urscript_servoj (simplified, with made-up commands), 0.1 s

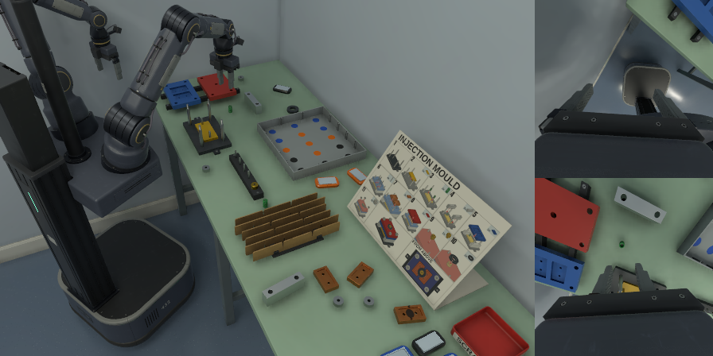R joints -11 44 -2 75 -20 66 17, 562 -158 146, 0 0 -100, 2 -100 0, 40. L joints 11 4 10 124 -26 54 14, 331 260 160, 0 0 -100, 0 -100 0, 110. Torso joints 503. Base. Camera -581 -1229 1058, 59 45 -67, 60 -80 0
right: servoj([-0.1849, 0.7603, -0.0405, 1.3151, -0.3521, 1.1455, 0.2975])
right: rq_move(161)
left: servoj([0.1973, 0.0768, 0.1672, 2.1713, -0.4564, 0.9350, 0.2507])
left: rq_move(0)
set_torso([0.503])
set_base([0.000, 0.000, 0.0000])

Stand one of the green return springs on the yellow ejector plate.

right: servoj([-0.1807, 0.8420, -0.0670, 1.2642, -0.3322, 1.1000, 0.3921])
left: servoj([0.1977, 0.0764, 0.1671, 2.1716, -0.4553, 0.9352, 0.2495])
set_base([0.000, 0.000, 0.0002])
